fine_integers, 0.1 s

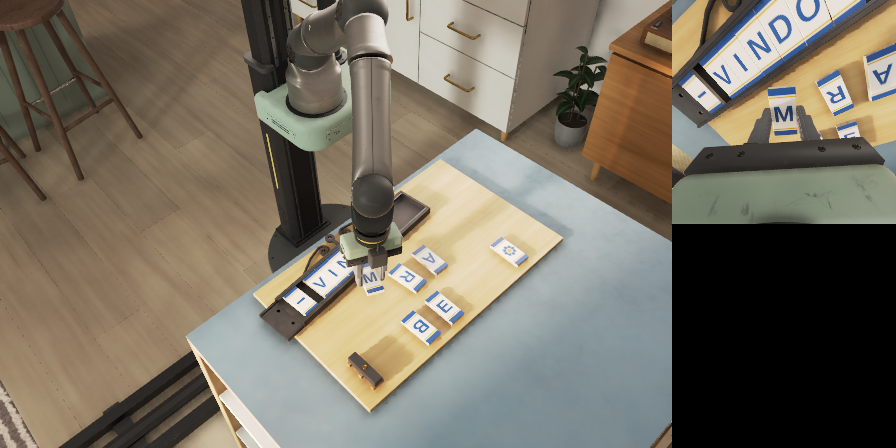R 572 -312 71, 0 -7 -100, 40 91 -7, 35. Base. Camera 1140 -812 1091, -53 40 -75, 66 74 -7
57178,-31169,7053,6398,30598,-1107,3480,0,0,0

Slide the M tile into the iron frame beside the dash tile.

55190,-35982,7031,4123,31067,-804,2483,-6,-14,-1
